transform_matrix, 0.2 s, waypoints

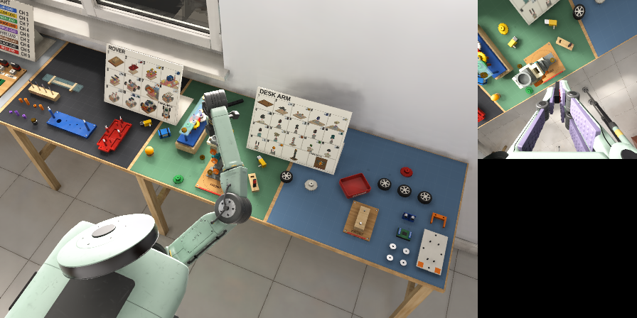R 741 -12 339, 1 0 -100, -53 -85 0, 8. Base. Camera -127 -519 1669, 51 26 -82, 41 -91 -3
matrix: 0.848 -0.530 0.010 0.741 -0.530 -0.848 -0.001 -0.012 0.009 -0.004 -1.000 0.339; gripper: 0.008
base: 0.000 0.000 0.000

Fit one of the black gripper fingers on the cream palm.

matrix: 0.909 -0.416 0.010 0.735 -0.416 -0.909 0.000 0.040 0.009 -0.005 -1.000 0.342; gripper: 0.000
